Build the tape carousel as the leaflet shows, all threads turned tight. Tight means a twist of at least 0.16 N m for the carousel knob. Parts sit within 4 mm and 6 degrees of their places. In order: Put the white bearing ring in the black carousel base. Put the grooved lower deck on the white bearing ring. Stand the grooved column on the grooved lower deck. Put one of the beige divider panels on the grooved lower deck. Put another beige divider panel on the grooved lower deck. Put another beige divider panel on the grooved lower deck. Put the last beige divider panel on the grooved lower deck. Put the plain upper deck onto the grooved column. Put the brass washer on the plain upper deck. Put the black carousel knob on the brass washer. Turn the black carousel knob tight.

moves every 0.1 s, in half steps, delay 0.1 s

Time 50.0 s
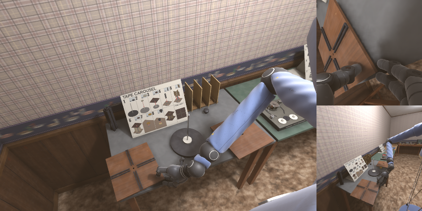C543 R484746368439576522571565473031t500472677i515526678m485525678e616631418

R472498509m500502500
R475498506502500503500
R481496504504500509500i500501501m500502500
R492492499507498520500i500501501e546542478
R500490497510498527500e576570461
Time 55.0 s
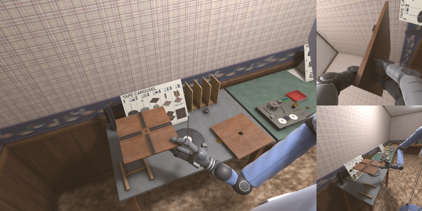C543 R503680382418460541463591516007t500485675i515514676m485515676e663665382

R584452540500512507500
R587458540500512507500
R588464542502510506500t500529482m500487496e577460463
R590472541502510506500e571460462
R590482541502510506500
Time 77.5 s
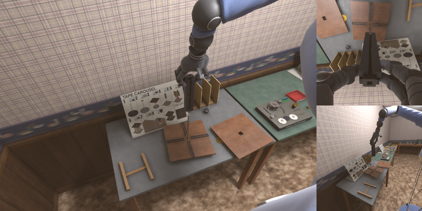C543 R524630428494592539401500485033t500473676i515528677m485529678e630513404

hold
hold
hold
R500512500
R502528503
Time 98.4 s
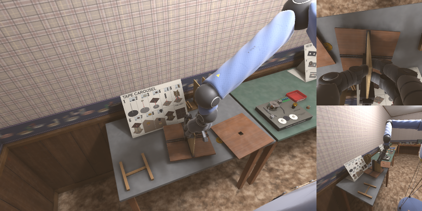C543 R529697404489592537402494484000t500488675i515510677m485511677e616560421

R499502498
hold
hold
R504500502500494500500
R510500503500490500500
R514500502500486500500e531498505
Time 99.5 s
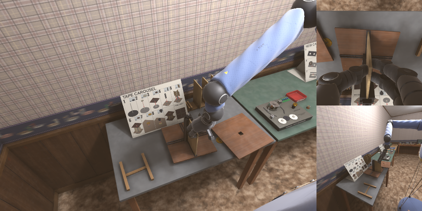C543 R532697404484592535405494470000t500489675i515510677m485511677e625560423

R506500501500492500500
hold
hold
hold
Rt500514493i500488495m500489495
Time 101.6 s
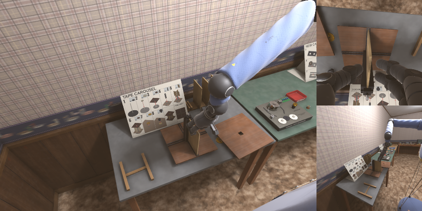C543 R534689405481592534407494464025t500475677i515523678m485523678e630553422

R498478497
R499494498499500498500
hold
hold
R501484512
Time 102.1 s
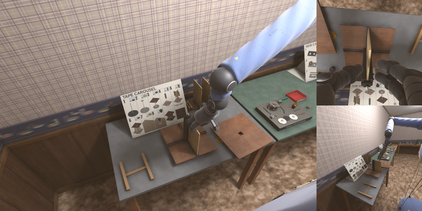C543 R534684405482593533407495464026t500475677i515524678m485523678e631549421

R504468529
R506456552
R510454570t500499500m500501500e556480496
R511458586497500500500e564484495
R513466592e562492496
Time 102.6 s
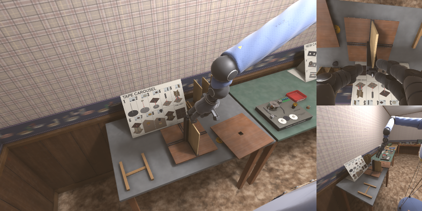C543 R536676416482593533407495464026t500475677i515524678m485523678e640544420

R515472598497502500500e556502498
R515478598496502501500e547508500
R513486598e538512501
R514490599500500500500i500501500m500501500e527516503
R514496599e520516503
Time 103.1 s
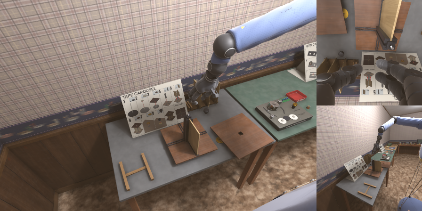C543 R540670442483594530407494465027t500474677i515524678m485524678e653543419

R515500601502500499500e511518504
R517504600e504518505
R515508598503502498500t500499500i500501500e495520506
R514510596506502498500e489524508
R514516596508502497500e484528509
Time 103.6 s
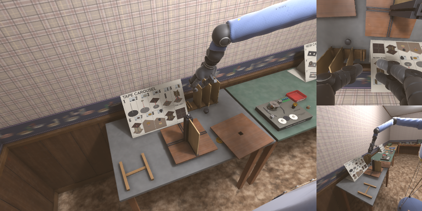C543 R544671470484594530406495465028t500474677i515525678m485525678e655547420

R515520594508500497500e480530510
R514524596508500497500m500501500e476536511
R513530592e473536510
R514538589506502498500
R510540584
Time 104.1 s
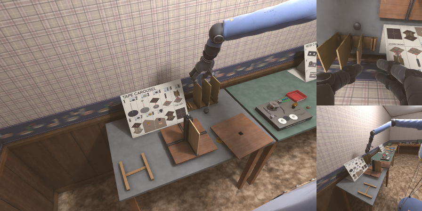C543 R548678496487593534406499466029t500473677i515525678m485525678e649554422

R511546572
R508542554
R505534536
R502518516
hold
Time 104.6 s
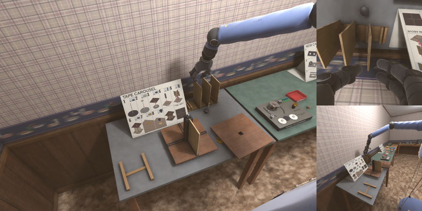C543 R551689514487593535406500466029t500473677i515525678m485526678e643565425

hold
R498496497
hold
hold
R499498498
R499498498
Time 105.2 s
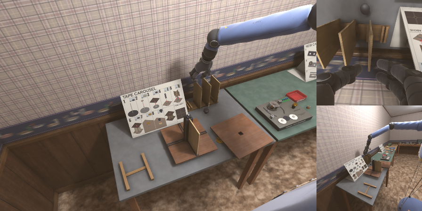C543 R551690515487593536406500466029t500473677i515525678m485526678e643566425

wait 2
R499512496
R498528494500498500500m500499500e490522503
R498538494
R499538496t500501500i500499500m500501500
R499536496t500504498i500497499m500498499
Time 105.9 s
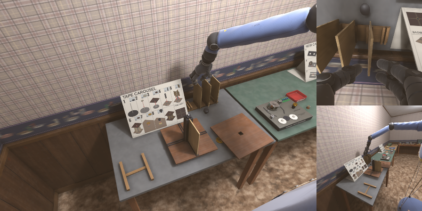C543 R551695515487593536406500466029t500473677i515525678m485525678e642568425

R499530496502500499500t500502500i500497500m500497500
R498528497t500504499i500497499
R498526497t500508497i500494498m500494498
R499516498t500499500i500500501m500501500
R499502498t500497501i500501501m500501501
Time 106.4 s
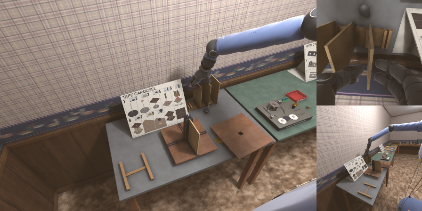C543 R551704514487593536406500466021t500479675i515521677m485522677e641575426

hold
Rt500502501i500496500m500498501
Rt500504500i500495500m500495500
Rt500505500i500495500m500494500
Rt500505500i500495500m500494500
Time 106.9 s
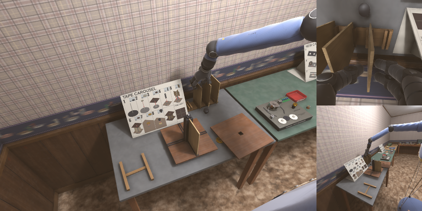C543 R551705515487592536406500466019t500478676i515519678m485521678e641575426

Rt500504500i500495500m500494500
Rt500504500i500495500m500494500
Rt500504500i500495500m500494500
Rt500504500i500495500m500494500
Rt500504500i500495500m500494500
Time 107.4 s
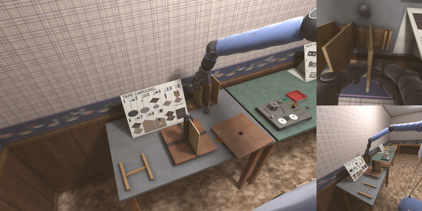C543 R551705515487592536406500466005t500485676i515512678m485512679e641575426

Rt500505498i500496498m500495498
Rt500516492i500488494m500487494
Rt500527485i500480489m500480489
R498494497t500529484i500478489m500478488
R499484496i500477489m500477488
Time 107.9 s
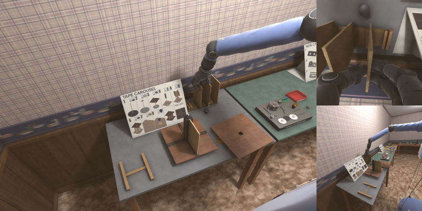C543 R551705515487592536406500466000t500487676i515510678m485509678e641575426

R500470497e494486499
R499462498
R498456497t500528484
R499456496
R499452498
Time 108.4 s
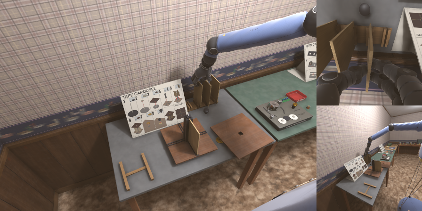C543 R551699514487592536406500465000t500487676i515509678m485509678e642570425

R498468497
hold
hold
hold
R498472497
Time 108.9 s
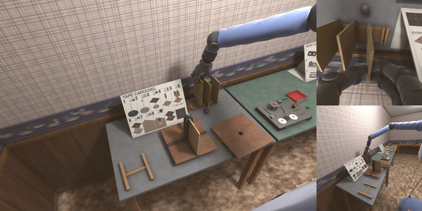C543 R551693514487592536406500466000t500487676i515509678m485509678e643567425

R495444494500498500500e499470496
R491416484500490500500e507452492
R485404473500482500500e513446490
R477396465500476500500e519440486
R471398457498472501500e517442485
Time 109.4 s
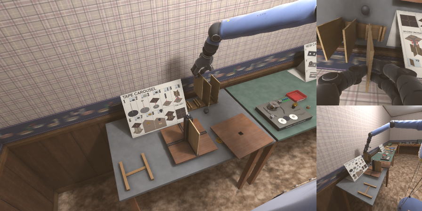C543 R549678512485592535409500459000t500487676i515509678m485509678e646556423

R465402449498470501500e514444485
R461408444498468501500e515448484
R458416437498466501500e513452483
R454420432498464501500e511458484
R452424428498464501500e507460485
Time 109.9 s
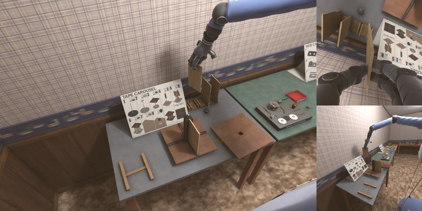C543 R540654498475592529423500436000t500487676i515509678m485509678e652540418

R450428425498462501500e501460484
R449438421498462501500e499466486
R447442418500462503500e498470487
R445448416498462501500e492474489
R445452412498462501500e487476490
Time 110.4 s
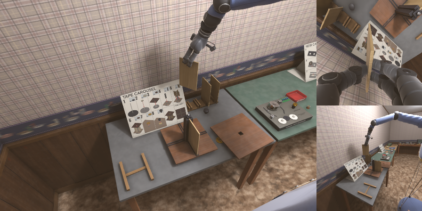C543 R528636478465592519449499414000t500487676i515509678m485509678e653528413

R443464410498462501500e482482493
R442472408498460501500e478484494
R443482406498462501500e475490496
R443494403498462501500e473498500
R446510403498464501500e469506505
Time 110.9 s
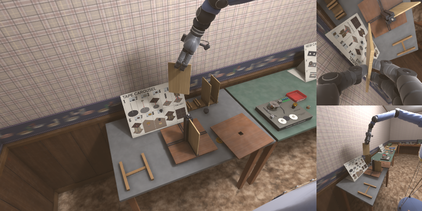C543 R513628454460592506482498402000t500487676i515510678m485509678e648521410

R448524406497464502500e466512508
R456546413498466501500
R462564421498466501500
R475582436498468501500
R485594449498470501500e469554523
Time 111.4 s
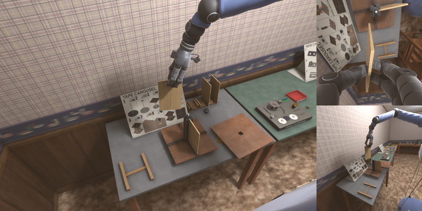C543 R501637431460591492514497401000t500487676i515510678m485509678e639524412

R495602464498474501500e472556523
R502604476498478501500e475560523
R507602485500486500500e482564523
R511598492500494500500e491564522
R514582495e496556518
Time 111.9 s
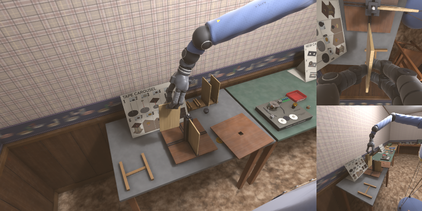C543 R500664422463591482536496407000t500487676i515510678m485509678e632538417

R512558499
R506530498
hold
R498498497
hold
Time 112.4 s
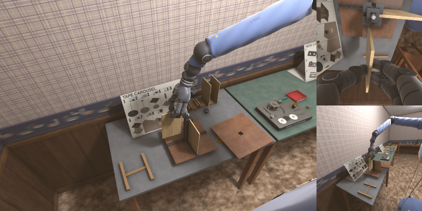C543 R503678422463591481536496407000t500487676i515510678m485509678e632546420

R499498498
hold
R506500501
R517508503500498500500
R522514503499496498500
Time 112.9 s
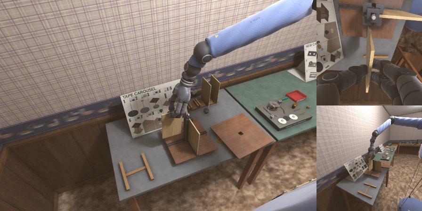C543 R503678422463591481536496407000t500487676i515510678m485509678e632546420

R520516503
R511516502
R504518499500500500500
R500516500
R500518500
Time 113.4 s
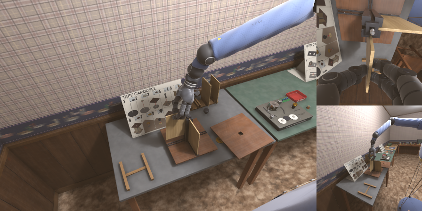C543 R508683423463591480538495408000t500487676i515510678m485509678e634549421

R498518501
R497518500e492514503
R497516500e490514503
R498516501e492514503
R500518500
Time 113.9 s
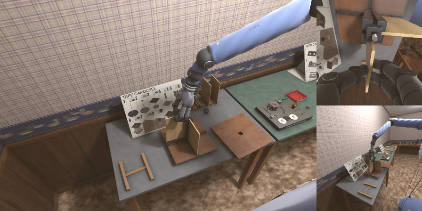C543 R508688424464591480538495408000t500488676i515510678m485509678e633552422

R502518496
R502512496
R500504497
R499500498502500499500
hold
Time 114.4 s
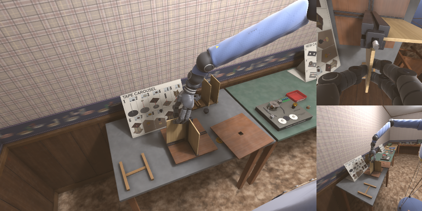C543 R508693424463591480538495408000t500488676i515510678m485509678e633555422

hold
R500504497
R500510497500498497500
R502514499
R500512497
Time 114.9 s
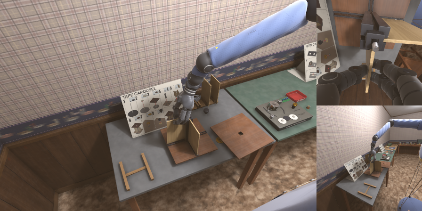C543 R509694424465591480538495408000t500488676i515510678m485509678e632555423

R502508496502500496500
hold
R499500498502500496500
R499502498502500496500
R502504499
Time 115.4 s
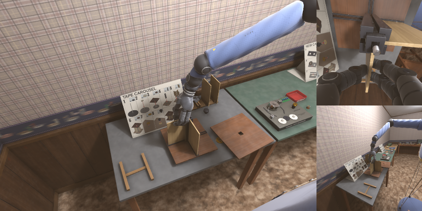C543 R509696424467593481539495408000t500488676i515510678m485509678e629556422

R502506499
R502506499
hold
hold
Rt500514494i500488495m500488495
Rt500499500i500499500m500499500
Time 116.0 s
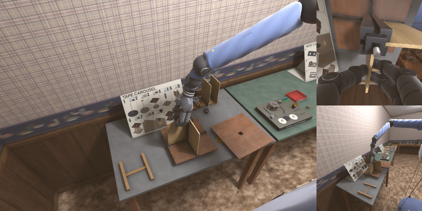C543 R509697424468593481539495408000t500488676i515510678m485509678e628556422

Rt500499500i500501500m500501500
Rt500498500i500503500m500503500
Rt500497500i500504500m500504500
Rt500492500i500509500m500510500
Rt500492500
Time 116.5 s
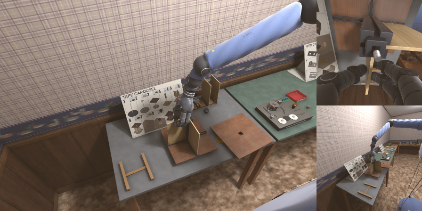C543 R509698424468593481538495408007t500483676i515514678m485513678e628556422

Rt500496501
hold
hold
R499492498t500498500i500503500m500502500
R499480498
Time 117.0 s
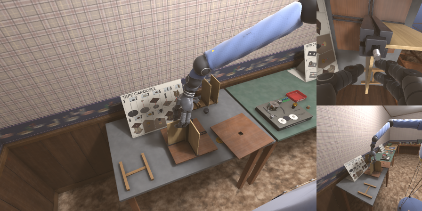C543 R509698424468593481538495408020t500478677i515521679m485521678e628556422

R498466497t500497500m500502500
R498454497e505472494
R498450497e504468492
R499448498e507470492
R500460497e506480495
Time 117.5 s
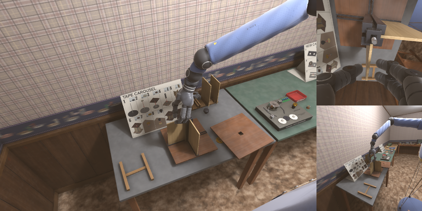C543 R509688424468593482538495408026t500475677i515523679m485523679e630550421

R499478498
hold
hold
hold
hold
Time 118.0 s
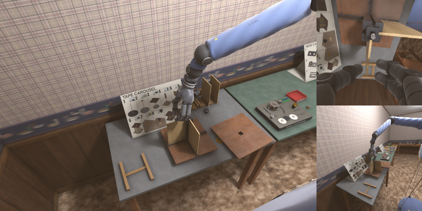C543 R509684424468593481538495408026t500475677i515523679m485523679e630547420

hold
R499498496
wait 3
R506482511
R516466528500504500500
R530454547502516499500
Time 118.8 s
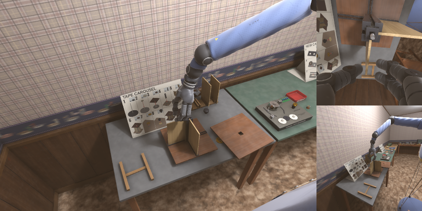C543 R510683424468593481538495408026t500475677i515523679m485523679e631546420

R540456560505528496500m500501500
R542460566508534494500e534474492
R539470563511534492500
R535478561514534489500
R532482556516532488500
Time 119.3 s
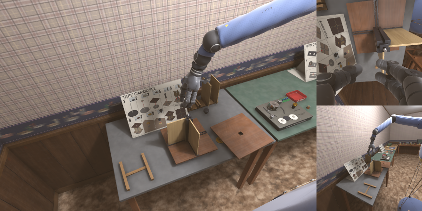C543 R520673441468595494516499401026t500475677i515523679m485524679e641539418

R532486553517532490500
R531490552518532491500
R535492554517534493500e492488496
R536494555516536495500t500499500i500501500e494496499
R534498557513536500500e507506502
